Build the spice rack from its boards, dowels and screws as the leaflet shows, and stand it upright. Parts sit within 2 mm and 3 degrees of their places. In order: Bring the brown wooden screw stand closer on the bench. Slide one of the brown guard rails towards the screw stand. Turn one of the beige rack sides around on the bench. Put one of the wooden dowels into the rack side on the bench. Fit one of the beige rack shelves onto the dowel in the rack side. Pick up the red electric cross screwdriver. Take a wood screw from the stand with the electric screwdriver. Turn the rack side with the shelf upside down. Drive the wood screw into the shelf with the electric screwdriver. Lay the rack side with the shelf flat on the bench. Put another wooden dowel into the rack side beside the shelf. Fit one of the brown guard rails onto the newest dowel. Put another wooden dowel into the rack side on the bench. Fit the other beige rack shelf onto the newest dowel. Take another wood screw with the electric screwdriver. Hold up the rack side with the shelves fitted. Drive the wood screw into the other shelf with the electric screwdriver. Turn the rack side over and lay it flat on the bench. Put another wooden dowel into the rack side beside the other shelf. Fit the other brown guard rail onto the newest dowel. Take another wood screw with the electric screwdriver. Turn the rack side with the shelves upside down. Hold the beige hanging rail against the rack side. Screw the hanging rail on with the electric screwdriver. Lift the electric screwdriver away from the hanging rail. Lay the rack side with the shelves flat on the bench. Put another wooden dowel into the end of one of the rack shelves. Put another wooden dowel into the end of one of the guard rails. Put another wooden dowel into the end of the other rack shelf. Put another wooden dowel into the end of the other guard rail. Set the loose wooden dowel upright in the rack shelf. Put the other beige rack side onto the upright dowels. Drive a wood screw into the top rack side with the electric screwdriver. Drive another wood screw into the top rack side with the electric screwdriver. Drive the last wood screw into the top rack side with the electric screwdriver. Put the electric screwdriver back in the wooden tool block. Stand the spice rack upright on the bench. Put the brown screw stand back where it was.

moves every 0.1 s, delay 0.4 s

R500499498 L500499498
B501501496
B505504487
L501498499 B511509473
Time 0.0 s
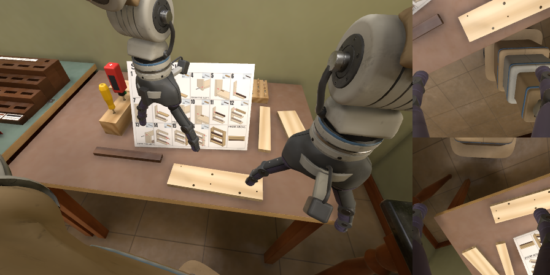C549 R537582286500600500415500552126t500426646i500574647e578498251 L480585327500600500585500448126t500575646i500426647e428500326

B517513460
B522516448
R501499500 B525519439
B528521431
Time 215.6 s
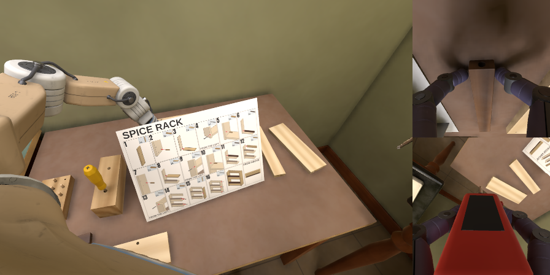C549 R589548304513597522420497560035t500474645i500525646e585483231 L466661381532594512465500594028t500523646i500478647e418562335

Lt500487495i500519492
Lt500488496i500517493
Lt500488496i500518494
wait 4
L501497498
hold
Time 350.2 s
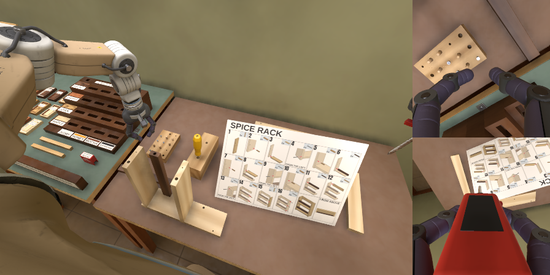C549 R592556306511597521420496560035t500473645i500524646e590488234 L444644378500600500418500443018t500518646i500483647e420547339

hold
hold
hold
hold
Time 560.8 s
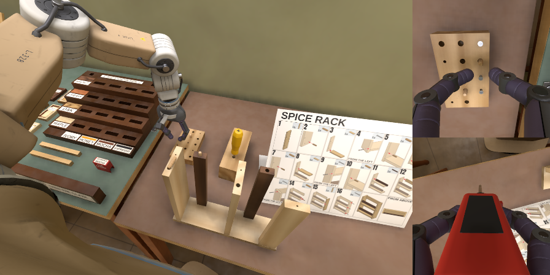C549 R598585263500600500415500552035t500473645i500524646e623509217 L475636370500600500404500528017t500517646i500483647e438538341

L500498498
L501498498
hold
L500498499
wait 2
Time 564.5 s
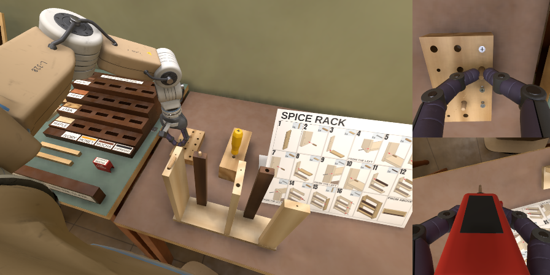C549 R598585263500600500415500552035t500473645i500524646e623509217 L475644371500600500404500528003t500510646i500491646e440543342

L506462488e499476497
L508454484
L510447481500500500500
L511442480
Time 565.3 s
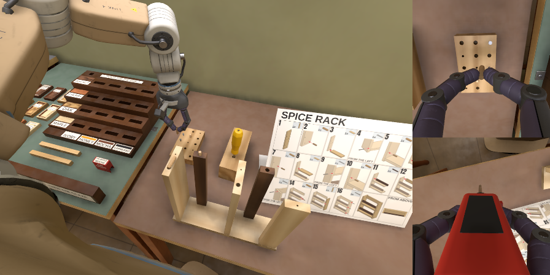C549 R598585263500600500415500552035t500473645i500524646e622509217 L480613363500600501404500528003t500510646i500491646e434523339

L514444473e513459475
L518451467e514462473
L524467458e516472477
L529483450e518484485
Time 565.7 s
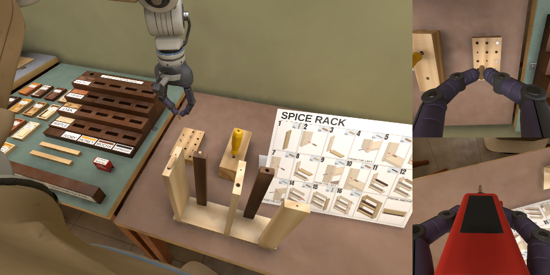C549 R598585263500600500415500552035t500473645i500524646e622509217 L485589355500600501404500528003t500510646i500491646e437504330

L531494446e521492492
L532500445e525495495
Rt500539481i500448463 L530507446e529499496
L530512445e533503497
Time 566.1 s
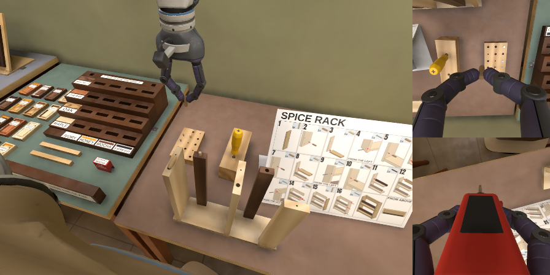C549 R598585263500600500415500552035t500473645i500524646e623509217 L493572340500600501404500528003t500510646i500491646e442492321

L528516449e535506497
L526518454e536507496
L520516463e530507496
L513510475e520506498
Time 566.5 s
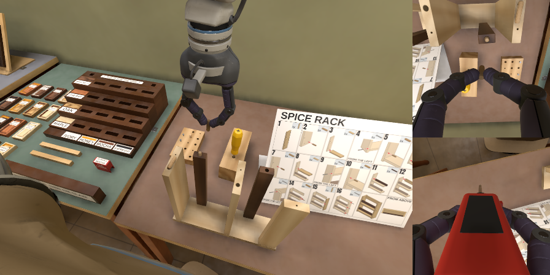C549 R598585263500600500415500552035t500473645i500524646e622509217 L506573317499600502404499528003t500510646i500491646e454490318

L506505487e510504500
hold
L499500499499500499500
hold
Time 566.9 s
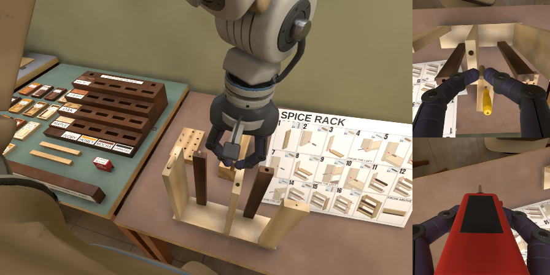C549 R598585263500600500415500552035t500473645i500524646e622509217 L516580300499600501404499528003t500510646i500491646e466492316

hold
L499501499
L498503499
L498505500
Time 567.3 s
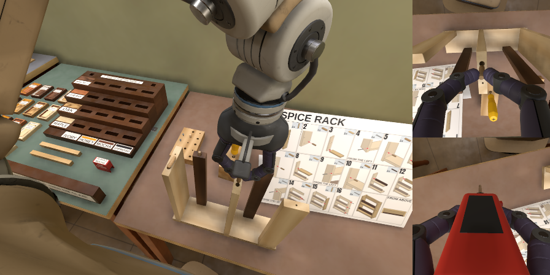C549 R598585263500600500415500552035t500473645i500524646e622509217 L517581298500600500404500528003t500510646i500491646e467493316

L498505500
L498504500
L499503499
L499503499
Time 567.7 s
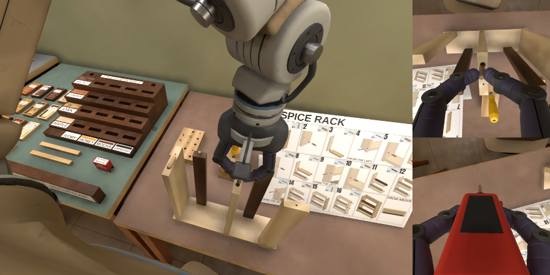C549 R598585263500600500415500552035t500473645i500524646e622509217 L517582298500600500404500528003t500510646i500491646e467494317

L499504499
hold
L498498499
L499498500i500507497
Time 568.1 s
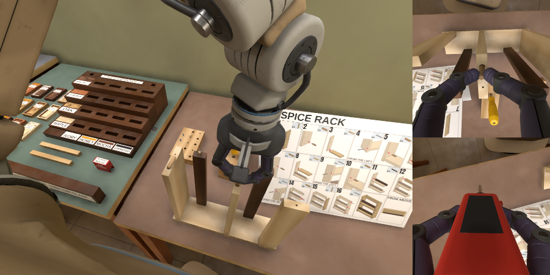C549 R598585263500600500415500552035t500473645i500524646e622509217 L517584298500600500404500528003t500510646i500491646e468495317

hold
hold
hold
hold
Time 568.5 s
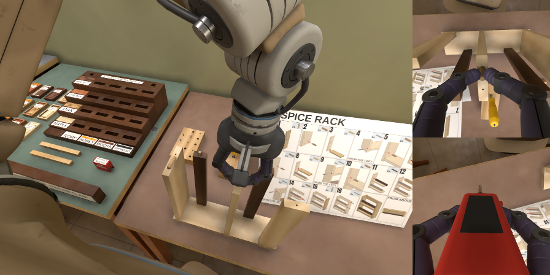C549 R598585263500600500415500552035t500473645i500524646e622509217 L517585298500600500404500528003t500511646i500492646e468495317

Lt500494498
Lt500497499i500503499
Lt500501500i500499500
Lt500503500i500497500
Lt500505500i500495500
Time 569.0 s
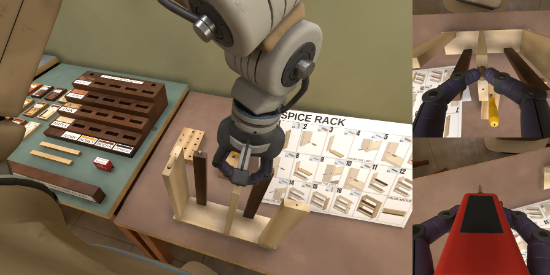C549 R598585264500600500415500552035t500473645i500524646e622509217 L517585298500600500404500528003t500511646i500492646e468495318

Lt500514500i500484500
L498499499i500486500
Lt500508500
hold
Lt500499500
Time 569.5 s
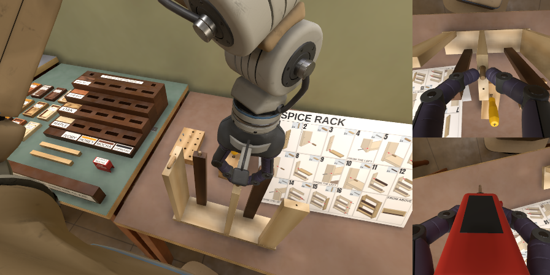C549 R598585263500600500415500552035t500473645i500524646e622509217 L517585298500600500404500528010t500515646i500488646e468495317

hold
hold
hold
hold
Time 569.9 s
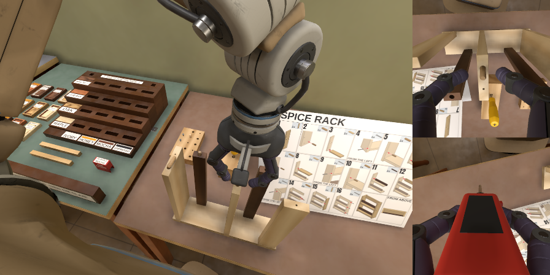C549 R598585263500600500415500552035t500473645i500524646e622509217 L517585298500600500404500528033t500525646i500476646e468495317

L497499500
hold
L497499500
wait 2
L499508499
L499519499
L499530500
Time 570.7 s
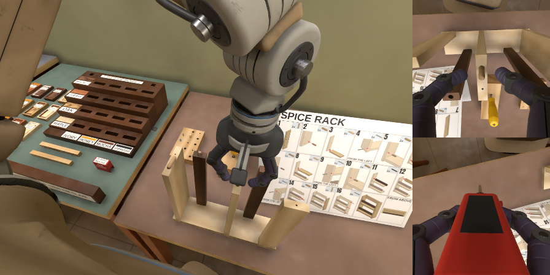C549 R598585263500600500415500552035t500473645i500524646e622509217 L517585298500600500404500528033t500525646i500476646e468495318

L499537500
L498539499
L498534499
L498524499e511515503
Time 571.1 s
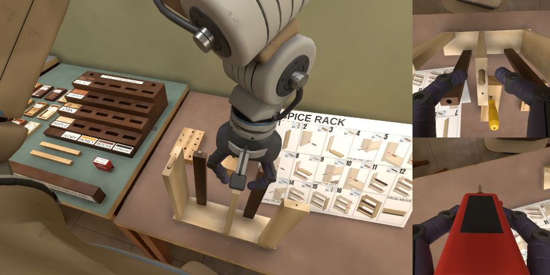C549 R598585263500600500415500552035t500473645i500524646e622509217 L517591298500600500404500528033t500525646i500476646e471500320

L498515499500500500500
L498509499
L498509500
L498510500
